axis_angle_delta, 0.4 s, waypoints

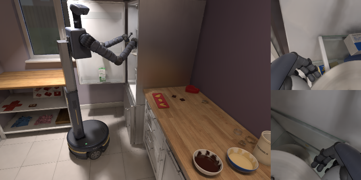R 716 -206 314, 65 30 -70, 1 -92 -39, 64, tips 16 -12 123, 21 68 125, 4 68 125, -12 50 119, -25 51 105. L 767 139 313, 55 -46 -70, -25 -89 39, 64, tips 16 12 123, 21 -68 125, 4 -68 125, -12 -50 118, -25 -50 106. Base. Camera -310 -1635 764, 47 76 -45, 85 -52 2

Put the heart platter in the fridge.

right position: -4.4 3.6 -0.1; rotation: 0.19 0.25 0.95 1.6; gripper: 6.4; thumb: 0.0 0.0 0.0; index: 0.0 0.0 0.0; middle: 0.0 0.0 0.0; ring: 0.0 0.0 0.0; little: 0.1 0.0 0.0
left position: -5.5 -2.3 0.0; rotation: -0.09 0.31 0.95 1.3; thumb: 0.0 0.0 0.0; index: 0.0 0.0 0.0; middle: 0.0 0.0 0.0; ring: 0.0 0.0 0.0
base: 0.0 0.0 0.0
